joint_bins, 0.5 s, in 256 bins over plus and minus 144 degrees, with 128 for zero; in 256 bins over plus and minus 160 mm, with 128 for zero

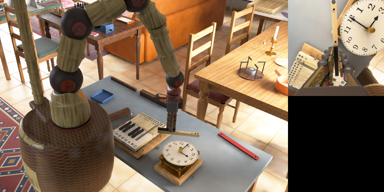R joints 22 16 42 100 0 21 27, 467 -173 163, 0 0 -100, -75 -67 0, 10. Torso joints 342. Base. Camera -385 -969 1095, 54 64 -54, 77 -64 2

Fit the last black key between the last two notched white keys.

122 127 130 131 128 124 105 0 128 128 128 128
